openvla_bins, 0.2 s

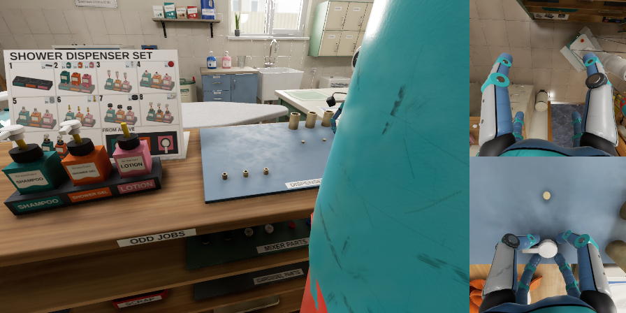R 363 -76 604, 0 86 51, 57 -42 71, 37, tips 0 -26 123, 26 0 123, 0 25 124, -26 0 123. L -456 33 -145, 0 86 51, 53 -44 73, 126, tips 0 73 123, 73 0 123, 0 -73 123, -73 0 123. Base. Head -58 31. Camera 277, 0 -86 -52

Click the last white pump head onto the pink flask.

129 129 128 128 128 128 58 128 130 128 126 128 128 128 125 127 130 128 128 128 128 128 128 128 128 255 128 128 128 128 128 128 128 128 128 128 128 128 128 128 128 128 128
